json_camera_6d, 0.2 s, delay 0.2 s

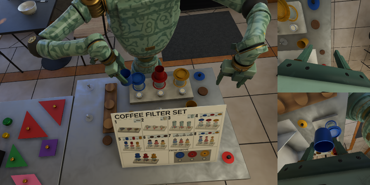R -65 -81 803, 45 46 77, -3 -85 52, 59. L 384 -40 735, 9 51 86, 97 17 -20, 72. Base. Camera 838, -9 -51 -85
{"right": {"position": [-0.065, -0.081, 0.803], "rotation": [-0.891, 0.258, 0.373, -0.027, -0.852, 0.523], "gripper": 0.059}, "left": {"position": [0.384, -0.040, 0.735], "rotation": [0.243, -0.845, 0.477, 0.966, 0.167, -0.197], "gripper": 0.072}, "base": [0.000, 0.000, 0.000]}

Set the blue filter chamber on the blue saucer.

{"right": {"position": [-0.014, -0.125, 0.821], "rotation": [-0.866, 0.418, 0.274, -0.233, -0.823, 0.517], "gripper": 0.052}, "left": {"position": [0.384, -0.040, 0.735], "rotation": [0.243, -0.845, 0.477, 0.966, 0.167, -0.196], "gripper": 0.072}, "base": [0.000, 0.000, 0.000]}
